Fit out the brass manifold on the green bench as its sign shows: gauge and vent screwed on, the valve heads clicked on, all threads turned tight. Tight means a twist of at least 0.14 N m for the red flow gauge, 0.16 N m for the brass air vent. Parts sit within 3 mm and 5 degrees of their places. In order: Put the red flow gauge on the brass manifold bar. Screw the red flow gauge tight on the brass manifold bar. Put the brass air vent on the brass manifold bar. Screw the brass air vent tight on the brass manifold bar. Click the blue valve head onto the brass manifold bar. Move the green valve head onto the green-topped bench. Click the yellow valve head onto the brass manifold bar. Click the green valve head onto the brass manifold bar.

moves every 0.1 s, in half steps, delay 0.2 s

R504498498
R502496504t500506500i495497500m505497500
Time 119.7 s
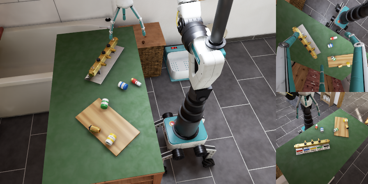C554 R487682480500600500514500401175t500404700i583548700m417548700e551606543

R499492514t500512500i490494500m510494500e496520522
R498492518t500512500i490494500m510494500e494524525
Rt500511500i491495500m509495500
Rt500511500i490495500m510495500
R502496500t500511500i490495500m510495500
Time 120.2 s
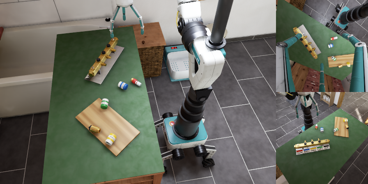C554 R487681482500600500514500401157t500415700i574542700m426542700e551608545

Rt500511500i491495500m509495500
Rt500511500i491494500m509494500
Rt500511500i491494500m509494500
Rt500511500i490494500m510494500
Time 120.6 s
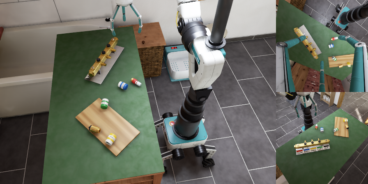C554 R487681483500600500514500401131t500429700i562536700m438536700e551609546

R504496496t500511500i490494500m510495500
Rt500511500i490494500m510494500
R504496496t500511500i490494500m510494500
R504496496t500512500i490494500m510494500
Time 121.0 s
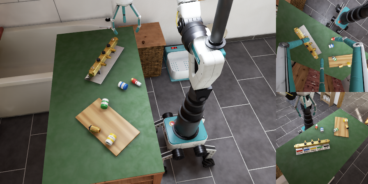C554 R487681483500600500514500401106t500442700i552530700m448530700e551609546

Rt500512500i490494500m510494500
Rt500512500i489494500m510494500
Rt500512500i489494500m511494500
Rt500511500i489494500m511494500
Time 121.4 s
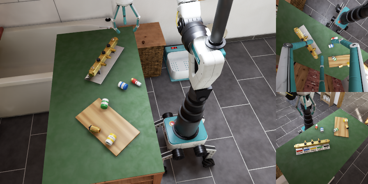C554 R487681483500600500514500401073t500459700i538521700m462522700e551609545

Rt500506500i495497500m505497500
Rt500503500i496498500m505497500
R502496504t500508498i491495497m509495497
R501494510498498502500t500501500i498499500m502499500
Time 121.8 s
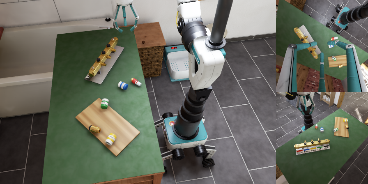C554 R487681483500600500514500401045t500473700i525514700m475515700e551609545

R498490520496498502500e515518525
R495488531492496505500t500496501e523522532
R494486541490496505500e530528539
R493486551489494507500e535538545
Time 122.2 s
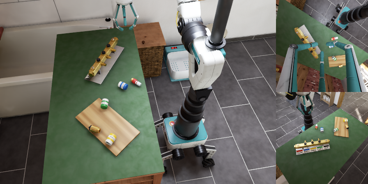C554 R486680484500600499515499401038t500475700i522513699m478513699e552610547

R494486559487492507500e537546550
R493488567485488510500e540556556
R493490571483486510500e540564560
R494496575483484512500e539574562
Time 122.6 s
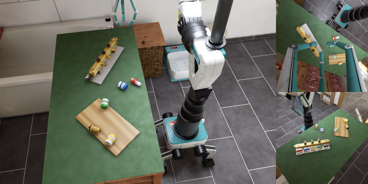C554 R485678491497600493517494402040t500474700i523513700m477513700e557615553

R494504577481480512500e536584561
R494512575479478512500e532594561
R493520571479474514500e524604560
R490528563477468514500e514610557
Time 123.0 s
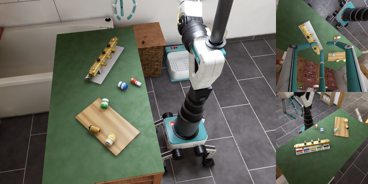C554 R483677502492598482526485405040t500474700i523513700m477513700e564626563

R485538554478464516500e501616550
R480546542478460516500
R475552527480456518500
R471554511480450520500e461618528
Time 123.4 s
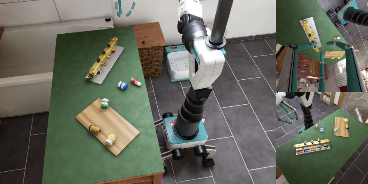C554 R481681514488594468542475413040t500474700i523513700m477513700e567643573

R465556493482446522500e446616520
R459556476484442522500e431610511
R456554458486440524500e420594502
R452548443489436525500e413584491
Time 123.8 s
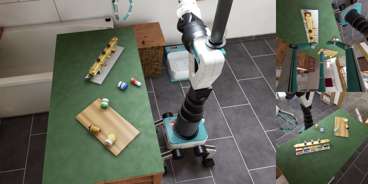C554 R476690517489586451569471433040t500474700i523513700m477513700e562663578

R451542431491434527500
R452536422493434527500e399558474
R451528415497434528500e400530468
R454518408499432530500e404510464
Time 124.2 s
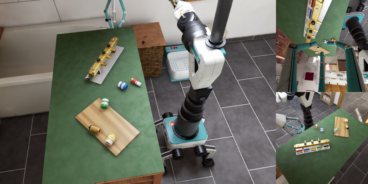C554 R468699509497581442591478465040t500474700i523513700m477513700e547679577

R458510404503432530500e399500456
R462504405505434528500e403492452
R467500411509438527500e408482449
R473494416511440527500e419470450
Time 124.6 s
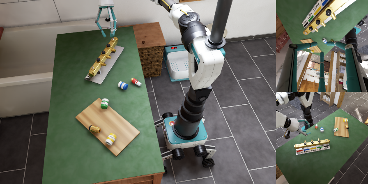C554 R462703497506580441600491498040t500474700i523513700m477513700e529683570

R476490422511444525500e429466451
R479488430513448525500e437462452
R482486438512452523500e443460454
R486486445514458521500e451460457
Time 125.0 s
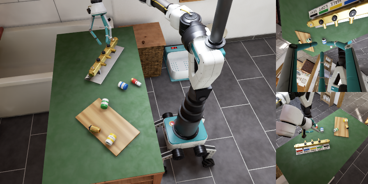C554 R456704481514585450592507537040t500474700i523513700m477513700e514679562

R487486453514462517500e460458460
R490484461512468515500e470460467
R493486469511472513500e473466469
R495488474509478511500e484470478
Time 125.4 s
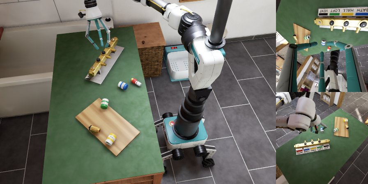C554 R453702473516590460578513561040t500474700i523513700m477513700e505672554

R496490480507484507500
R499492488505490506500
hold
R502496496
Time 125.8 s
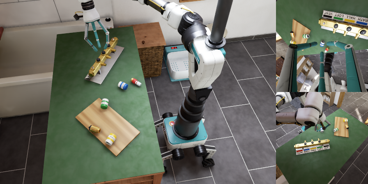C554 R451701469515593467568514572040t500474700i523513700m477513700e501666549

hold
hold
hold
R504498498500498500500
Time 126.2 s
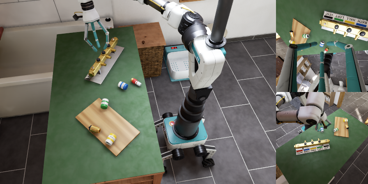C554 R451700468515594469566514574040t500474700i523513700m477513700e500665548

R512496495500492504500
R523492490503484508500
R546494481504468516500
R568498473506454521500
R585510465509440525500
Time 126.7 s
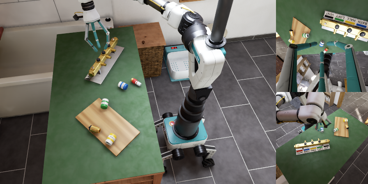C554 R452700468514594470563515576040t500474700i523513700m477513700e500665548

R593520462511432527500
R596534460513426527500
R596542460513426525500
R594550460514426523500e496502496
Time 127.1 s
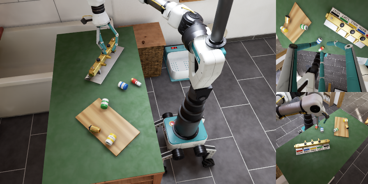C554 R464702464509597477535518592040t500474700i523513700m477513700e501665549

R593554462514426521500
R591560463516426518500
R589566465518426514500
R583574465517426512500
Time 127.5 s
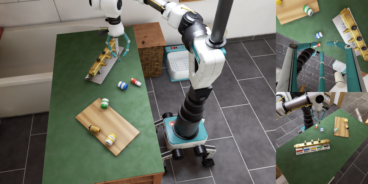C554 R479710458502599488491512599040t500474700i523513700m477513700e500665547

R579580466519428512500
R573588468519432510500
R566592473519436508500
R552590479517446506500e465532455
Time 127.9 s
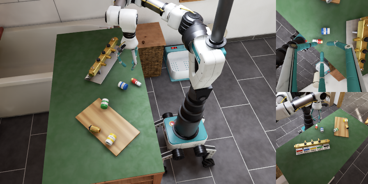C554 R492722453496600498450500587040t500474700i523513700m477513700e494667541

R539580484512456503500e476528464
R523562490508472501500
R514544495
R508526497
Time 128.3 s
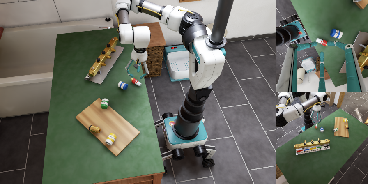C554 R501737450491599506425489566040t500474700i523513700m477513700e487671531

R504510500500498500500
hold
hold
R502498498
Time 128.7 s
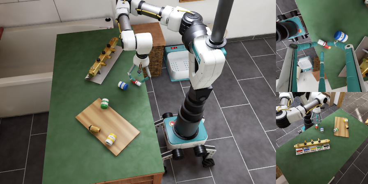C554 R502743450491599508421488560040t500474700i523513700m477513700e486674529

hold
R502504498
R502512498500502502500
R502526498
R502538498
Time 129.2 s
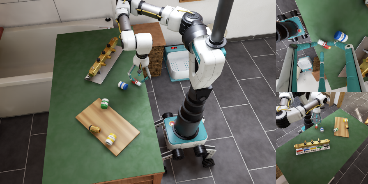C554 R502744450491599507421488560040t500474700i523513700m477513700e486674529

R502546498
R502546498
R504540498
R502528498
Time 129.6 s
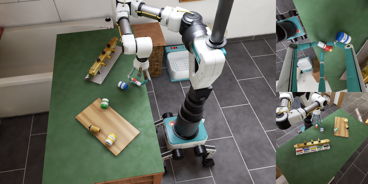C554 R502750450490599508422488561040t500474700i523513700m477513700e486677529

R504516498
hold
hold
R502500498
